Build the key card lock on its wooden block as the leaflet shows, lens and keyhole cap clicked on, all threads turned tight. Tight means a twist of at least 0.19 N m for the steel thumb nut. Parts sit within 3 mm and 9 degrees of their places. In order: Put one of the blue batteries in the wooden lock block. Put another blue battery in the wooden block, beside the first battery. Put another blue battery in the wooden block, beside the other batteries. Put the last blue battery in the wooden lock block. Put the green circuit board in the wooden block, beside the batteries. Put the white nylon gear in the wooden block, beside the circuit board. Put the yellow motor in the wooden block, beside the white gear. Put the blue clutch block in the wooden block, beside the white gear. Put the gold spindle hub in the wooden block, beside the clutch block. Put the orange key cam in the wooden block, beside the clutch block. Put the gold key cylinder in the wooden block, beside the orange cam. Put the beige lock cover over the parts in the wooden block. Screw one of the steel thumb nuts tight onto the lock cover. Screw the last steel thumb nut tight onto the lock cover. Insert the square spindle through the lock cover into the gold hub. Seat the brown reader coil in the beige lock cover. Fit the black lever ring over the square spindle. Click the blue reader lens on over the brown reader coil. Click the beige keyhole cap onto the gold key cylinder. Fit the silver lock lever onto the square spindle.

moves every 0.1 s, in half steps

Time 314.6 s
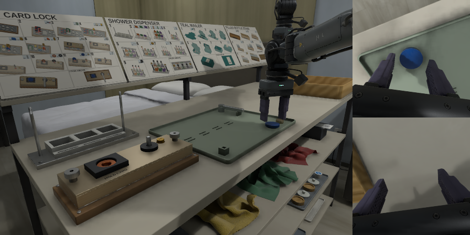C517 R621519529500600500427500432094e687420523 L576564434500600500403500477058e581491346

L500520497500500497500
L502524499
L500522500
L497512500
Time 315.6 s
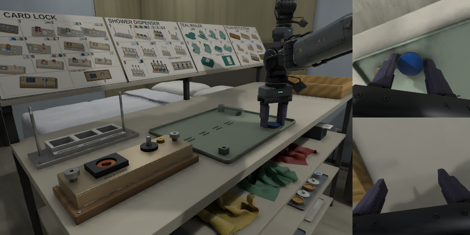C517 R621519529500600500427500432094e687420523 L576569433501600500403501477046e584491347

hold
hold
L500494500
L500482500
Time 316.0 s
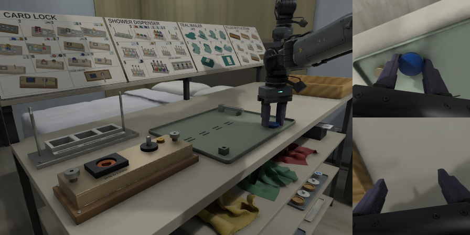C517 R621519529500600500427500432094e687420523 L576569433501600500403501477044e584491347

L500464500500500500490
L499442498
L488430492
L474428485
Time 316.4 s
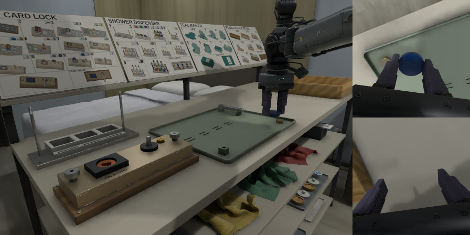C517 R621519529500600500427500432094e687420523 L576559433501600500403501477044e581491343

L457440470
L437462456
L424482446
L419494443
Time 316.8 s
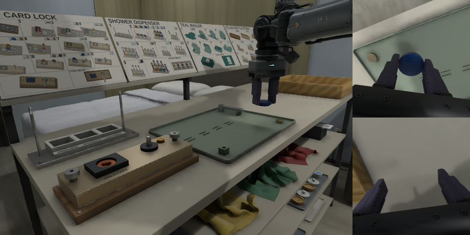C517 R621519529500600500427500432094e687420523 L562547424501600500403501477044e583489336

L414498444
L413500442500500503500
L413500439
L413502439
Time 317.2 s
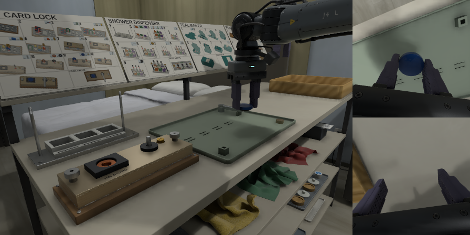C517 R621519529500600500427500432094e687420523 L543547410501600500403501477044e592488335

L413502442
L413500442
L415500441
L415500441
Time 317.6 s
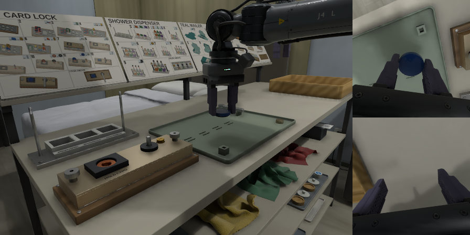C517 R621519529500600500427500432094e687420523 L524547397501600500403501477044e597489344

L413500442
L412500443
L413500442
L413500442
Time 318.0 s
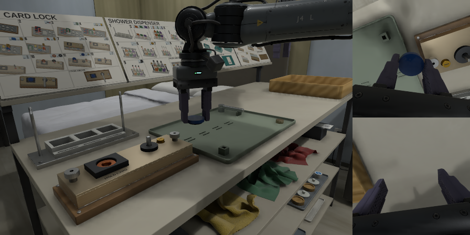C517 R621519529500600500427500432094e687420523 L505547384501600501403501477044e590491353

L412500441498500501500
L413500442
L415500441
L415498441
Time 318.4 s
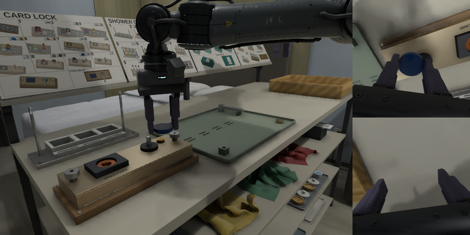C517 R621519529500600500427500432094e687420523 L488547373501600500403501477044e575492358

L415498441
L415498441
L420502444
L427510449
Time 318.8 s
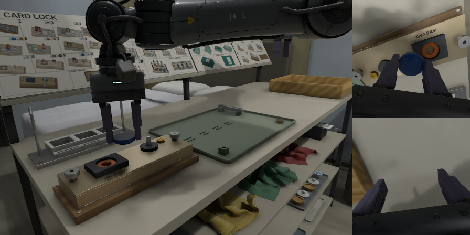C517 R621519529500600500427500432094e687420523 L469547359501600500403501477044e557489357

L449518464
L477526485
L497528497
L501520502
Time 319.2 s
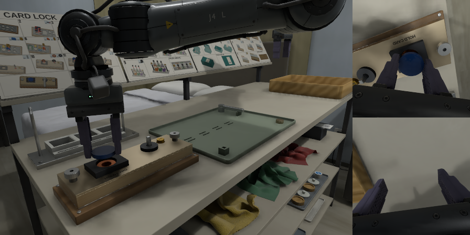C517 R621519529500600500427500432094e687420523 L460552353500600500403500477044e549487356

L500510500
hold
hold
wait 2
L503504500
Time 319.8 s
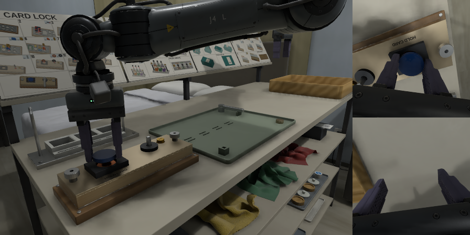C517 R621519529500600500427500432094e687420523 L460554353500600500403500477044e550487356

L503510500
L503514500
L500512500
L503512500
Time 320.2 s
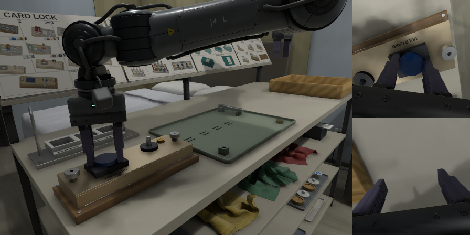C517 R621519529500600500427500432094e687420523 L460556353500600500403500477044e550487356

L503514500
L506518501
L506522501
L506522501
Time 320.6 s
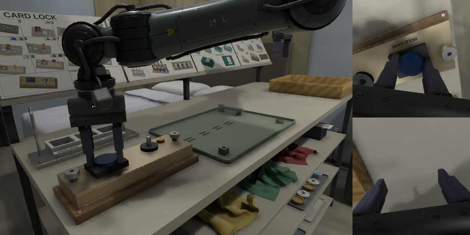C517 R620519529500600500427500432094e687420523 L460556353500600500403500477044e549486356

hold
L506518501
L504512499
L503508500
L503502500
L500498500
L500494500
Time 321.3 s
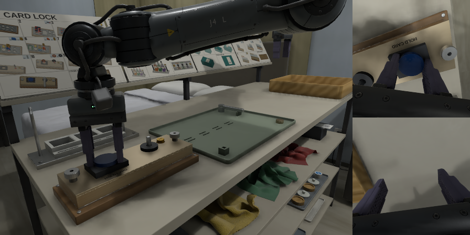C517 R621519529500600500427500432094e687420523 L460556353500600500403500477044e549487356

L500492500
hold
hold
L500492500500500500510
L500492500500500500508
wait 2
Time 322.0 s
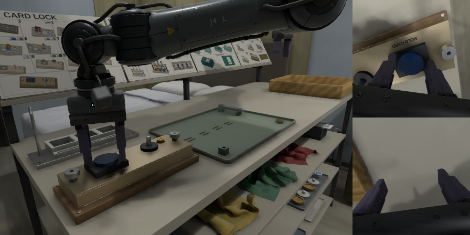C517 R621518529500600500427500432094e687420523 L460555353500600500403500477054e550487356

L500494500
L501482502
L515470511500502500500
L537462526500506500500
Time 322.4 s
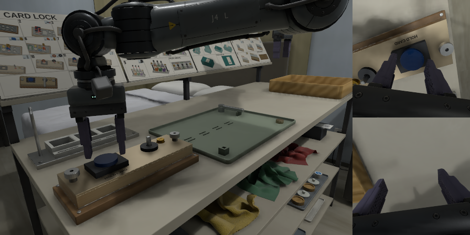C517 R620519529500600500427500432094e687420523 L461551354500600500402500478052e552487356

L560470541500512500500
L576486554500518500500
L587498561500520500486
L589502564500522500500
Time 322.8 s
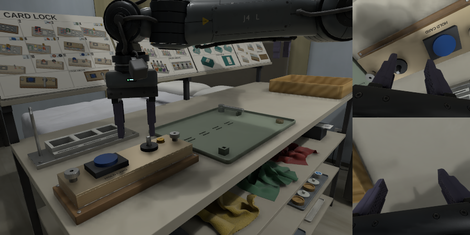C517 R621519529500600500427500432094e687420523 L477547365499600500401499490052e568491358

L588502562502522499500
L586502564502522499500e572502490
L586502564500522500500e567498481
L588502562499520498500e562494477
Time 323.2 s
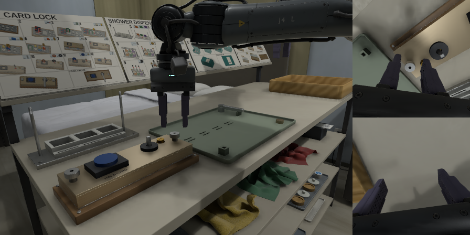C517 R621519529500600500427500432094e687420523 L497547379499600500400499507038e585492356

L587500561500520497500e554492474
L586500564502522499500e548492470
L586500564500522500500
L587500561500522500500
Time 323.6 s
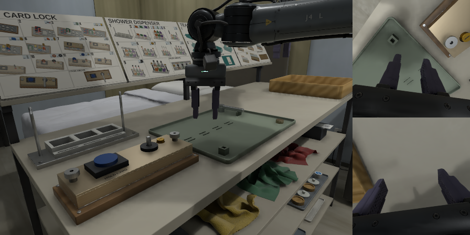C517 R621519529500600500427500432094e687420523 L514547392500600500402500521038e595490348

L585502562502522499500
L584502563502522499500
L584500563502522499500
L585500562500520500500
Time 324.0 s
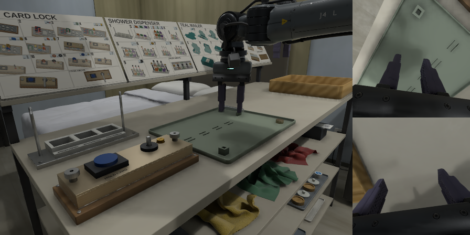C517 R621519529500600500427500432094e687420523 L536547407500600500408500540038e595488339

L586500564500520500500
L586500564502522499500
L586500564502522499500
L585500562500522500500
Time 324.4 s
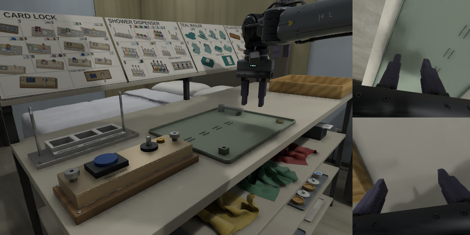C517 R621519529500600500427500432094e687420523 L556547421499600500416499554038e587489336

L584500563500522500500
L584502563499522498500
L584502563500520497500
L584504563502520499500
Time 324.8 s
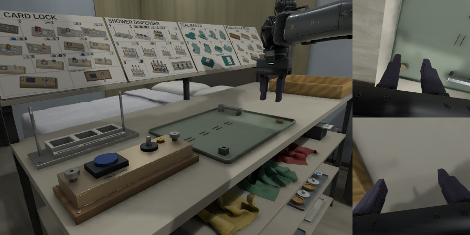C517 R621519529500600500427500432094e687420523 L575547435500600500426500567038e581491345

L569518552500516500500
L545540535500510500500
L525556518
L509562505
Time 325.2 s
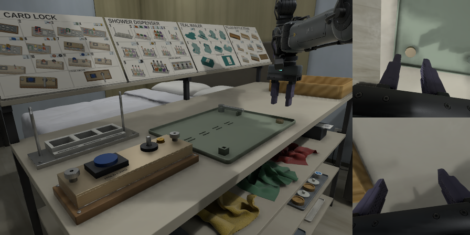C517 R621519529500600500427500432094e687420523 L586555444499600499432500573038e578492354

L501554502
L498538501
L498522501
L500510500
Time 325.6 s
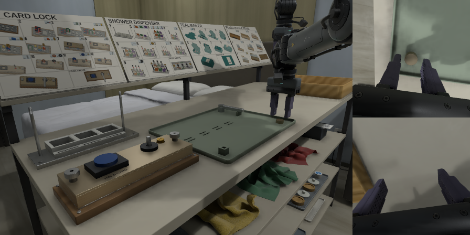C517 R621519529500600500427500432094e687420523 L587564444500600500432500573038e578492356

hold
hold
L499510498
L499520498502500499500
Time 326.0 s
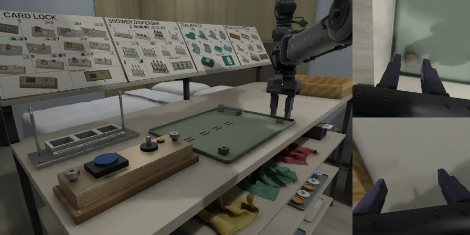C517 R621519529500600500427500432094e687420523 L587565444500600500432500573038e577492356

L500522500
L500520500
L498512501
hold
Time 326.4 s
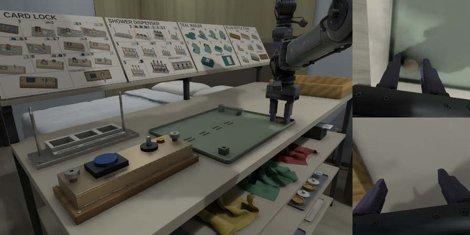C517 R621519529500600500427500432094e687420523 L586569444500600500432500573038e577492356

hold
L502500499500500500478
hold
hold
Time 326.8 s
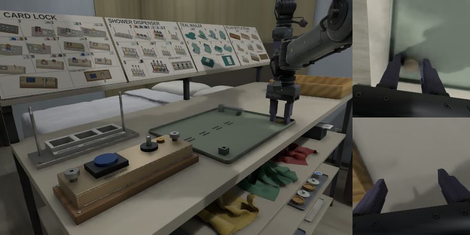C517 R621519529500600500427500432094e687420523 L587570444500600501432500573038e577492356

hold
hold
hold
L500498500
L500488500
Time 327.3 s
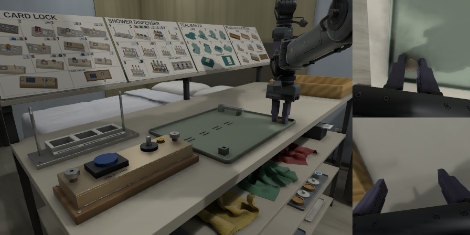C517 R621519529500600500427500432094e687420523 L587569444500600501432500573025e577492356

L500474500
L497454500
L492436496
L479430487
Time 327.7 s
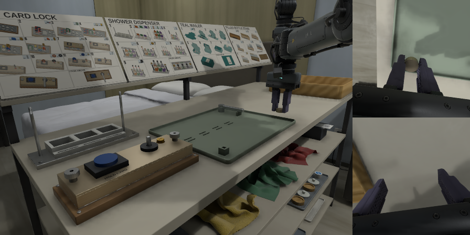C517 R621519529500600500427500432094e687420523 L585557443500600501432499573025e578492354

L462436477
L439454464
L423476454
L415490448
